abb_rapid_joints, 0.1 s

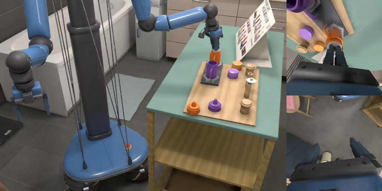R joints 16 12 102 0 -114 -16, 481 -332 181, 0 0 -100, 0 100 0, 94. L joints 69 6 99 -8 -90 25, 211 649 138, -3 29 -96, -99 -10 1, 11. Torso joints 815. Base. Camera 1465 -259 886, -76 29 -58, 37 93 -2
T_ROB_R: MoveAbsJ [16.2,11.9,101.6,0.0,-113.5,-16.2], vmax, fine, tool0;
T_ROB_R: g_MoveTo 94.0;
T_ROB_L: MoveAbsJ [69.4,6.4,99.1,-7.7,-90.3,25.2], vmax, fine, tool0;
T_ROB_L: g_MoveTo 10.9;
Set_torso [814.9];
Set_base [0.0,0.0,0.0];

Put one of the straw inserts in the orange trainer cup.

T_ROB_L: MoveAbsJ [69.6,6.3,99.1,-7.3,-90.0,25.2], vmax, fine, tool0;
T_ROB_L: g_MoveTo 8.3;
Set_base [-0.1,0.1,0.0];
